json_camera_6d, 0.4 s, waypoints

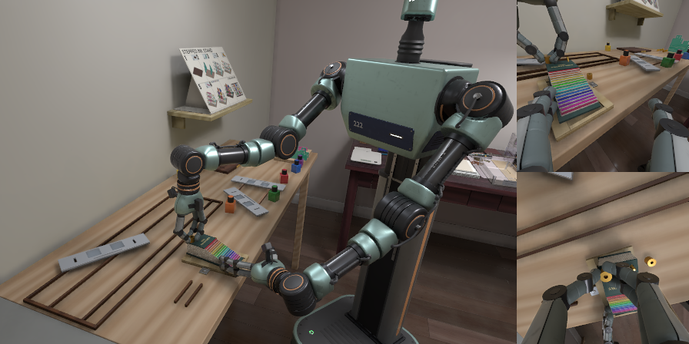R -195 186 949, -5 92 38, 57 -29 77, 4, tips 0 -10 145, 12 7 145, -12 13 147. L -31 237 940, -51 -15 85, 86 -16 49, 126, tips 0 75 145, 12 -74 147, -12 -74 147. Base. Camera 615, 5 -92 -39
{"right": {"position": [-0.195, 0.186, 0.949], "rotation": [-0.822, -0.257, 0.509, 0.568, -0.290, 0.770], "gripper": 0.004, "thumb": [0.000, -0.010, 0.145], "index": [0.012, 0.007, 0.145], "middle": [-0.012, 0.013, 0.147]}, "left": {"position": [-0.031, 0.237, 0.940], "rotation": [-0.058, -0.976, -0.211, 0.859, -0.156, 0.487], "gripper": 0.126, "thumb": [0.000, 0.075, 0.145], "index": [0.012, -0.074, 0.147], "middle": [-0.012, -0.074, 0.147]}, "base": [0.000, 0.000, 0.000]}

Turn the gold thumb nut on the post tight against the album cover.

{"right": {"position": [-0.193, 0.186, 0.949], "rotation": [-0.998, -0.057, -0.007, 0.016, -0.385, 0.923], "gripper": 0.011, "thumb": [0.000, -0.014, 0.145], "index": [0.012, 0.011, 0.146], "middle": [-0.012, 0.017, 0.147]}, "left": {"position": [-0.031, 0.237, 0.941], "rotation": [-0.059, -0.975, -0.213, 0.860, -0.158, 0.485], "gripper": 0.126, "thumb": [0.000, 0.075, 0.145], "index": [0.012, -0.073, 0.147], "middle": [-0.012, -0.071, 0.148]}, "base": [0.000, 0.000, 0.001]}
